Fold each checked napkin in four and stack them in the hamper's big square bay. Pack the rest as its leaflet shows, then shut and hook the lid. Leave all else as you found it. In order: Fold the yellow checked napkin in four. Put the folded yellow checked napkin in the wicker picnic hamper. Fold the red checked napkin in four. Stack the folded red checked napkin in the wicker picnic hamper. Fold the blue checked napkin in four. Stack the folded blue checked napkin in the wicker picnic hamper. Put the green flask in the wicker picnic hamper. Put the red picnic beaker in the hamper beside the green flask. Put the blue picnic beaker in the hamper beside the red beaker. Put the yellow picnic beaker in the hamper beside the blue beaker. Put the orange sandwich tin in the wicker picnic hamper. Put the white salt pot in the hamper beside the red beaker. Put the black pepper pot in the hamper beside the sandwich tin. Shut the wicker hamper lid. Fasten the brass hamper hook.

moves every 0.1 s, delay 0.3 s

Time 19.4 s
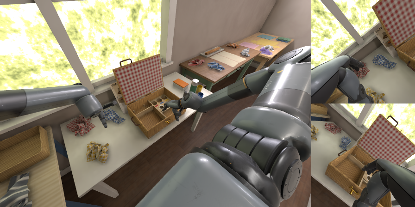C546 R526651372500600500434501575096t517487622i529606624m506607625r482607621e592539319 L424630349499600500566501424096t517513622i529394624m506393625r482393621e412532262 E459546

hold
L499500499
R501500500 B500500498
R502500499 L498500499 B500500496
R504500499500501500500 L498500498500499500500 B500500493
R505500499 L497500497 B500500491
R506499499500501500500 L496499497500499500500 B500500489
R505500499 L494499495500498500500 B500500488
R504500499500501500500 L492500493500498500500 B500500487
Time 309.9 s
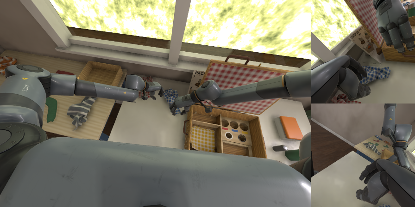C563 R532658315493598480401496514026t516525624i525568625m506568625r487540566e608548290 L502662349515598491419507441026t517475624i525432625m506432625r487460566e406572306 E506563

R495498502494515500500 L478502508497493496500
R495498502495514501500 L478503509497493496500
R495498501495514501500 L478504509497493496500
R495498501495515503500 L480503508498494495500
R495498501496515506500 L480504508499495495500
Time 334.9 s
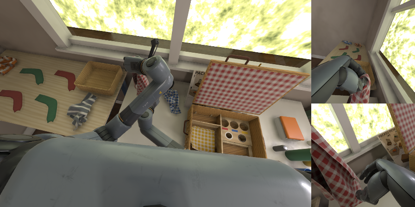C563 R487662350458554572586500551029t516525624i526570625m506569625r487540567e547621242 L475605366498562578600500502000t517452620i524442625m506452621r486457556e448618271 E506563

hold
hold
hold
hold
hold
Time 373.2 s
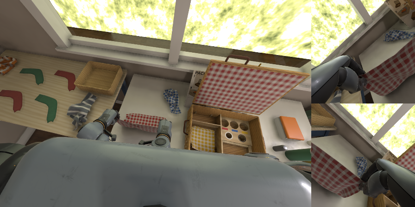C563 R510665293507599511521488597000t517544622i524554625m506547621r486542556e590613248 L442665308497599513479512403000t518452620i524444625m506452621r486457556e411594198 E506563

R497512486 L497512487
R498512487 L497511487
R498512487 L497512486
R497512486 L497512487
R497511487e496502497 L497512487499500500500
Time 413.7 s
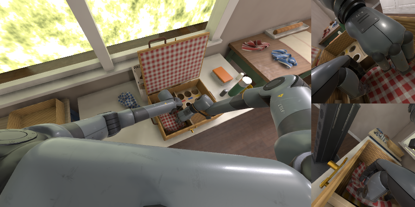C563 R546697315497600499408496462017t517530624i525564625m506563625r487540567e594573296 L536697341492600496408491462017t517470623i525437625m506436625r487460567e453611285 E506563

R507479504500500499500t500498500i500502500m500503500e512485497 L507480505502500497500t500502500i500497500m500497500
R504479502500500499500t500496500i500504500m500504500e509483499 L503479503t500503500i500496500m500496500
R499479500e507482500 L499478501500500499500
R496478499i500502500e507484499 L495478500500500499500
R493477499e508485497 L493478499500500499500
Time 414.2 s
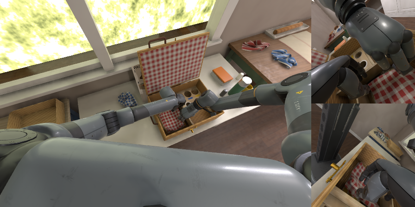C563 R550688318500600500407500462021t517528624i525565625m506566625r487540567e600567294 L541688344497600499407497462021t517472623i525434625m506434625r487460567e452611286 E506563

R491476498 L491476498
R489476497 L489475497500500499500
R486475497 L486475496
R483474495 L483474495
R479473494 L480473494500500500500
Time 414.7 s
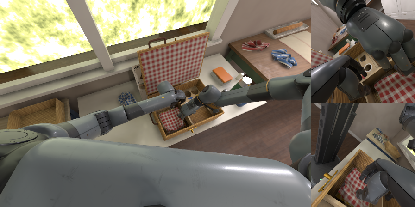C563 R547675317500600500407500462026t517525624i525568625m506568625r487540567e604558293 L538675344499600500407499462026t517474623i525432625m506432625r487460567e444611286 E506563

R478474494 L479474493500500499500
R486483496 L486484495
L495495499
hold
L502500501
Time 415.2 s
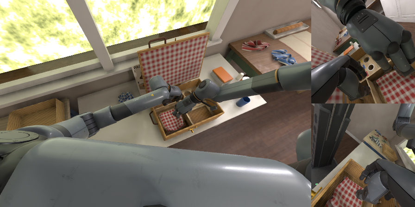C563 R537661314500600500407500462026t517525624i525568625m506568625r487540567e604546295 L528661341500600500408501462026t517474623i525432625m506432625r487460567e431611284 E506563

hold
hold
hold
L500499499
hold
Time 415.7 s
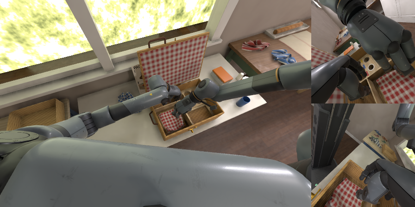C563 R537661314500600500407500462026t517525624i525568625m506568625r487540567e603545295 L527661341500600500407500462026t517474623i525432625m506432625r487460567e429610283 E506563

hold
hold
hold
R505517500t500506500i500495500m500494500 L505517500t500494500i499506500m500505500
R510533501 L510534500
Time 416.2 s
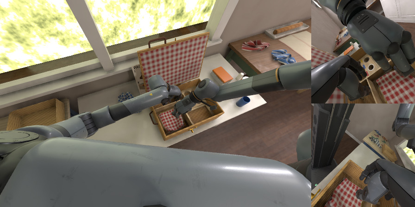C563 R537661314500600500407500462026t517525624i525568625m506568625r487540567e603545295 L527661341500600500407500462026t517474623i525432625m506432625r487460567e430611284 E506563

R512538502i500495500m500494500 L512538500i499506500m500505500
R511535503t500505500i499495500m500495500 L512534501t500496500i500505500m500505500
R509532501t501507498i500496499m500496498r500500499 L510531500t500497499i500503499m500502499
R507528501t500501500i500498500m500498500r500501500 L507528500501500500500t501488497i499507498m500506498r500499498
R505524500t500504499i500497499m500497499r500500499 L504525500t500499500i500501500m500501500r500499500
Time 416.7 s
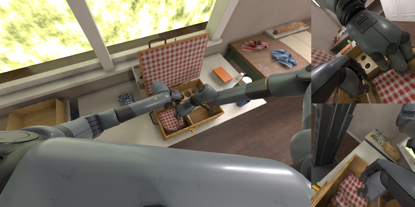C563 R541674315500600500407499462015t517531624i525563625m506562625r487540567e603555295 L532674341500600499407500462014t517469623i525438625m506437625r487460567e435612283 E506563

R504522500t501511497i500494498m500494498r500500498 L503523500t500494498i500504499m500504499r500500499
R503521501t500501500i500499500m500499500r500499500 L504520501t499504502i500497501m500499501r500500501
R503519501t500496501i500502501m500503501r500500501 L503519501
R502516500 L502516500i500497501r500500501
R501513500 L501513500
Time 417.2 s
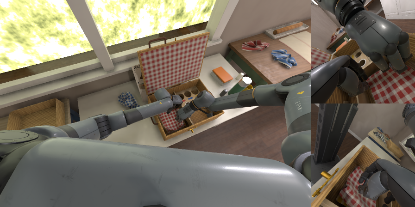C563 R544689315500600500407500462000t517541622i524556623m506555623r487540565e600567294 L535689341500600500407500462002t517461622i524444624m506442624r487459566e444613283 E506563

R500510500 L500510499
R500509500 L499509499
R498508499 L498508499
R497507499 L498506499
R497504499 L497505498
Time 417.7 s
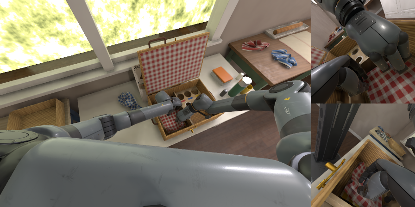C563 R545696315500600500407500462008t517535623i525559624m506559624r487540567e597575292 L536696341500600500407500462008t516465624i525441625m506441625r487459567e448613283 E506563

R496503498 L496503498
R495502497 L494502498
R493501497 L493501497
R491500496 L491500496
R489500495 L489500496
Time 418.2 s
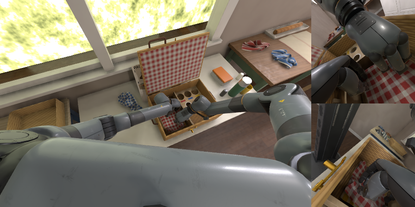C563 R543699315500600500407500462008t517534623i525559624m506559624r487540567e595578292 L534699340500600500407500462008t516465624i525441625m506441625r487459567e448613282 E506563

R488500495 L488500495
R487500495 L486500494
R487500495 L487500495
R488500495 L488500495
R489500496 L490500496
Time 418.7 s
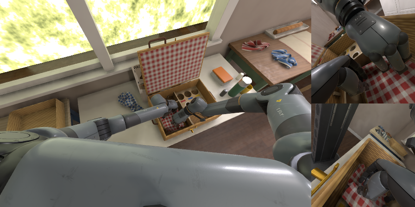C563 R537700312500600500407500462009t517534623i525559624m506559624r487540567e594578293 L529699338500600500407500462008t516465624i525441625m506441625r487459567e443614280 E506563

R491499497 L491499497
R493494498 L493494497
R494488498 L494488498
R495481499 L496481499
R497476500t500496500i500503500m500503500 L497477500t500502500i500498500m500498500
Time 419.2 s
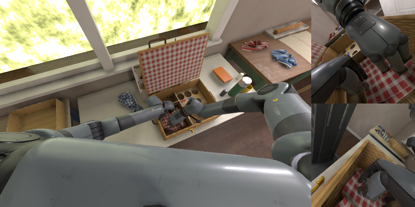C563 R532699310500600500407500462009t517534623i525559624m506559625r487540567e592579294 L523699336500600500407500462008t516465624i525441625m506441625r487459567e437615277 E506563

R499474500t500491500i501509500m500509500 L499474501t500508500i501493500m500493500
R502473501m500508500 L501473502t500509500i501492500m500492500
R504471503 L503471504
R505469504 L505469505m500497500
R507467504 L507467506
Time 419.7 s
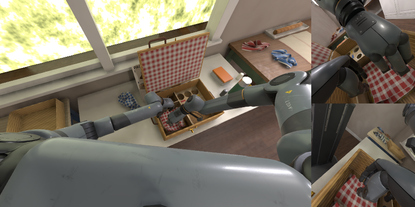C563 R530687310500600500407500462019t517529623i525565624m506565624r487540567e595570296 L521687336500600500407500462016t516470624i525437625m506437624r487459567e430614276 E506563

R509465505 L509465507
R511462506 L511462508
R512463507e508466497 L512463508
R508477504 L507476505
R502492501 L502492502
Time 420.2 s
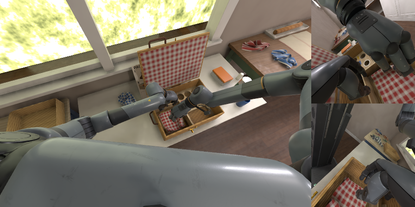C563 R534669312500600500407500462026t517526623i525568625m506568625r487540567e601554296 L525669339500600500407500462025t516474624i525432625m506432625r487459567e428612280 E506563

hold
hold
hold
hold
L501500499
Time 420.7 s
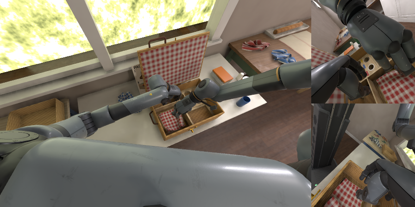C563 R536660314500600500407500462026t517526623i525568625m506568625r487540567e603544295 L527660341500600500407500462025t516474624i525432625m506432625r487459567e429610284 E506563

hold
L500501500
R500500500
hold
hold
B500500503
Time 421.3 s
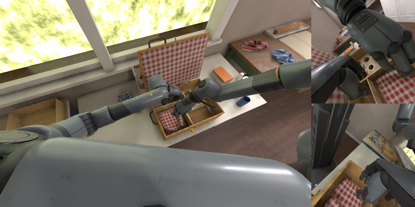C563 R536660314500600500407500462026t517526623i525568625m506568625r487540567e603545295 L527660341500600500407500462025t516474624i525432625m506432625r487459567e430610284 E506563

B500500512
B500500527
B500500541
R497500501 B500500553
L497500501 B500500561
B500500568
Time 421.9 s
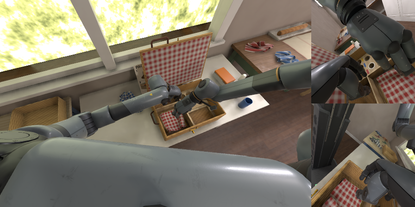C563 R536660314500600500407500462026t517526623i525568625m506568625r487540567e602545295 L527660341500600500407500462025t516474624i525432625m506432625r487459567e429610284 E506563

L499499499 B500500572
B500500575
B500500574
B500500571
B500500565
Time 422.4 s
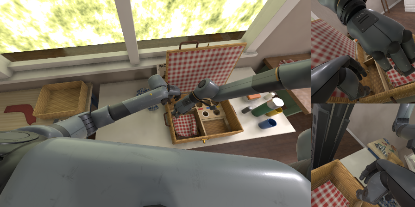C563 R536660314500600500407500462026t517526623i525568625m506568625r487540567e603545295 L527660341500600500407500462025t516474624i525432625m506432625r487459567e429610284 E506563

B500500557
B500500547
B500500535
B500500521
L502500500 B500500508
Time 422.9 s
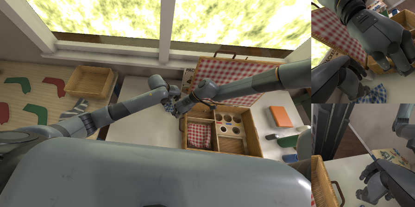C563 R536660314500600500407500462026t517526623i525568625m506568625r487540567e603545295 L527660341500600500407500462025t516474624i525432625m506432625r487459567e430610284 E506563

R502500499
L502500499
hold
hold
hold
